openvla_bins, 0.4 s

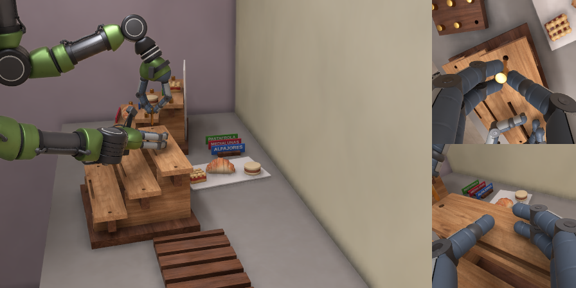R -159 -19 1527, 65 -2 76, 74 25 -63, 21, tips 0 -20 145, 12 18 147, -12 18 147. L -186 -106 1632, -11 91 39, 97 18 -16, 2, tips 0 11 144, 12 -9 146, -12 -8 146. Base. Camera 753, 0 -93 -37

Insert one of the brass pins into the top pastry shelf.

128 128 128 128 128 128 41 128 128 128 128 128 128 128 128 128 128 128 128 128 128 128 0 128 128 128 128 128 128 128 128 128 128 128 128
